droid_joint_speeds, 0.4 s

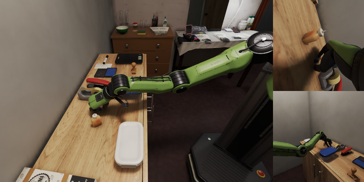R joints 48 37 55 -68 -10, 616 -600 815, -17 -47 -87, 94 -35 0, 19, tips 15 23 124, 15 71 125, 6 43 74, -10 40 66. Torso joints 551. Camera 795 -100 1327, -51 -58 -64, -74 67 -3

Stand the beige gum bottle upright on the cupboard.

[0.00, 0.00, -0.02, 0.02, 0.00, 0.86, 0.001, 0.010, 0.000, 0.000, -0.008, 0.000, 0.000, 0.000, 0.000, 0.000, 0.000, 0.000, 0.000]
